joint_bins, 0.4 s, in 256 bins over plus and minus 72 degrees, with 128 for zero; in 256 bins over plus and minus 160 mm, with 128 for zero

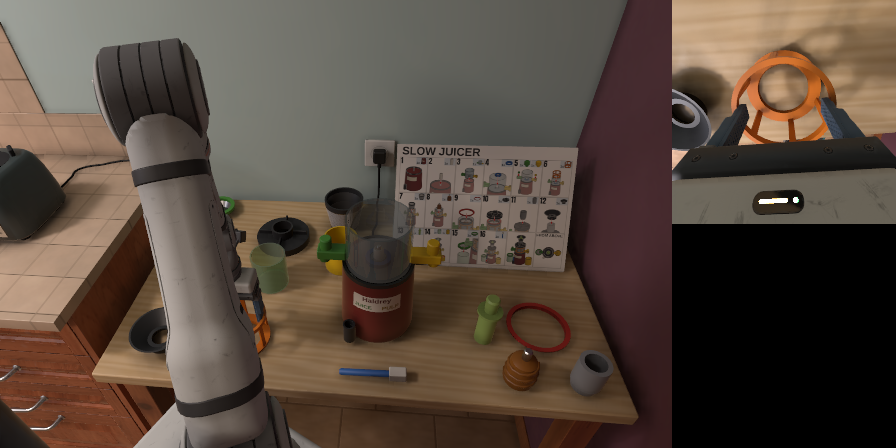R joints -48 28 131 -1 21 23, 321 291 81, 1 0 -100, 44 -90 1, 89. Torso joints 509. Base. Camera -56 -226 816, 64 43 -64, 53 -85 -4

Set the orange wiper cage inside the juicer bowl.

129 112 126 129 146 127 211 128 128 128 128
